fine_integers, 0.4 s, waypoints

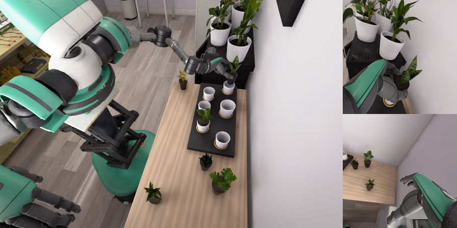R 372 -380 363, 2 14 -99, 99 -15 0, 96, tips 15 -12 123, 21 106 124, 4 106 125, -13 107 122, -28 104 102. L 604 371 150, 85 7 -52, 8 -100 0, 27, tips 15 -17 124, 15 -75 126, 6 -44 65, -10 -42 58, -21 -40 53. Camera 645 -356 723, -30 54 -79, 91 40 -7
37191,-38007,36311,-23057,-19858,-1649,9600,1495,-1205,12306,2110,10566,12423,396,10634,12532,-1253,10670,12162,-2815,10437,10222,60423,37090,15010,-27065,-1139,-15127,2712,1517,-1742,12446,1470,-7515,12586,637,-4394,6472,-983,-4174,5773,-2138,-4020,5262

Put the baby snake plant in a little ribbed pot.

37163,-38031,36256,-23015,-19943,-1670,9600,1492,-1200,12307,2112,10562,12425,393,10631,12533,-1256,10666,12164,-2816,10434,10224,60323,36995,13166,-27076,-1127,-15136,1270,1584,-2546,12345,1567,-6661,12489,634,-4395,6552,-1001,-4120,5858,-2099,-4010,5309
